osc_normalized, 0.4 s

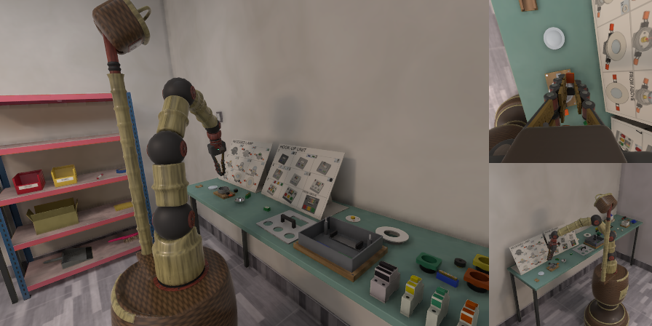R 479 452 135, 19 17 -97, 97 -15 17, 14. Base. Camera -177 -697 484, 57 79 -23, 80 -60 -7

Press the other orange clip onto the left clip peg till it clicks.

[-0.071, 0.168, -0.297, -0.245, 0.231, 0.145, 0.90, 0.000, 0.000, 0.000]
